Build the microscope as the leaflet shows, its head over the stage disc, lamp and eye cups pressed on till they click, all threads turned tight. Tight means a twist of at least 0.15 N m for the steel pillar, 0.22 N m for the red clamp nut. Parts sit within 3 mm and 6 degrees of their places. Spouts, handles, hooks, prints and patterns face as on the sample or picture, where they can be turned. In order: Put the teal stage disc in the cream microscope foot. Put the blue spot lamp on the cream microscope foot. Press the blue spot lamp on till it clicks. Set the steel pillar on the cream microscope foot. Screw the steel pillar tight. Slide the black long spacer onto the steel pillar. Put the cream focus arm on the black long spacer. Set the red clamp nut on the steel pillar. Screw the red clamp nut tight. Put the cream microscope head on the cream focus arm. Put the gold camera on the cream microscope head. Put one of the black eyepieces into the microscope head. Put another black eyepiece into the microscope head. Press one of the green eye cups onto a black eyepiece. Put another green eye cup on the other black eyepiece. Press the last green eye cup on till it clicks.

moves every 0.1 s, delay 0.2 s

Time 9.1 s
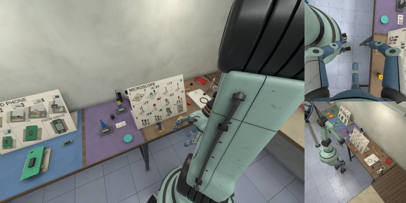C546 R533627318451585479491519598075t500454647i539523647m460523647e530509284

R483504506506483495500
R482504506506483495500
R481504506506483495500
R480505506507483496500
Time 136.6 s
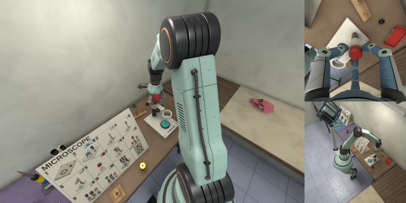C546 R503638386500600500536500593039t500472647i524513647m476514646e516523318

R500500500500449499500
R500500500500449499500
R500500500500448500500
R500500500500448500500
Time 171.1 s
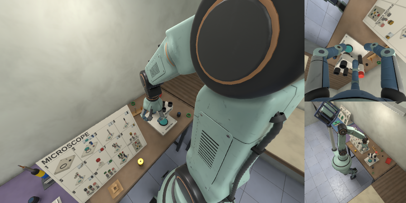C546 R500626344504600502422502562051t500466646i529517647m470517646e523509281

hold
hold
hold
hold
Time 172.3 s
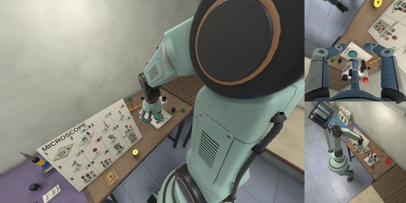C546 R498629341503600502419501559051t500466646i529517647m470517646e522509282

R473530472500487502500
R474531471500487502500
R473531471499486502500
R473531472499487503500
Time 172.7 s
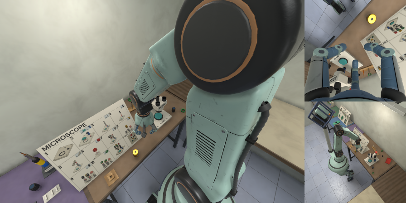C546 R487642330502600503409500542051t500466646i529517647m470517646e516511287

R474531473499487502500
R482530480499491501500
R489529488498495500500
R495522495498498499500
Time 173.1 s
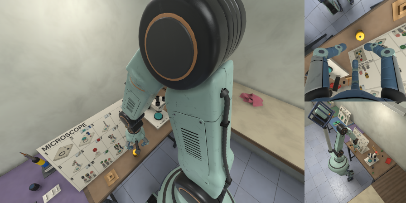C546 R476655319499600502403499524051t500466646i529517647m470517646e504515294

R499515499
R500508500
hold
hold
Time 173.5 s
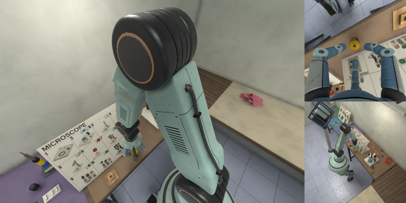C546 R474664316500600500402500521051t500466646i529517647m470517646e498520298

R501505499500499500500
R502511498t500504500i497498500m503498501
R502516498
R501518499i497498500m504498500
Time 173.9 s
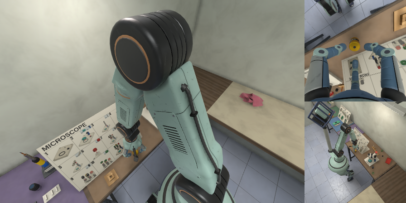C546 R474666316500600500402500521050t500467646i529516647m471517646e496521300

R500516500t500503499i495497498m505497498
R500510500t500504500i496498500m505497500
R500505500500501500500t500504500i496498500
Rt500503501m503498501
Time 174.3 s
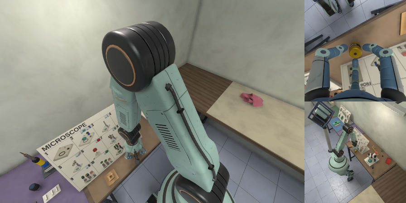C546 R474673316500600500402500521039t500472646i524513646m476514646e491525304

Rt500504500i496498500m504498500
R500500500500499500500t500505500i496498500m505497500
Rt500505500i496498500m505497500
Rt500502499i497498499m503498498
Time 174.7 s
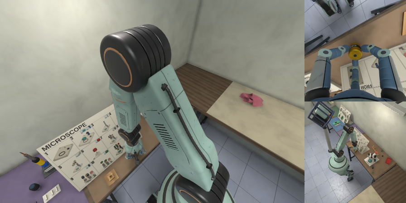C546 R474673316500600500402500521031t500476647i521512647m479512647e490526304

Rt500506497i492495496m508495495
Rt500510495i487492493m513492493
R500499500t500511495i487492493m514492493
R500491500
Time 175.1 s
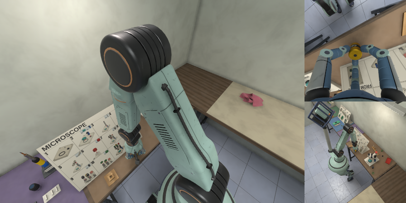C546 R474673316500600500402500521029t500477646i520511646m481511646e490526304

R501481501t500510496m513493494
R504469506501502501500
R507460513503504503500
R511457522505507505500
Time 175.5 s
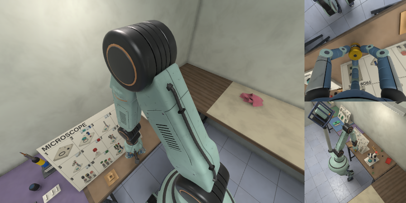C546 R475665317500600501402499522028t500478646i519511646m481511646e497520300

R514458530507509506500
R516460533508509506500
R516461533508509505500
R516462533508509504500
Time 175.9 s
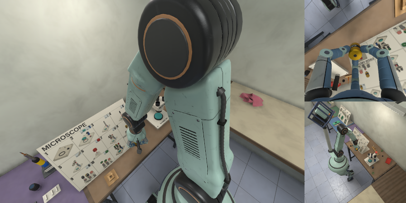C546 R480647329491599511406488532028t500478646i519511646m481511646e515511288

R516463535508509503500
R517465537509509503500
R518468539508509502500
R520474542505509500500
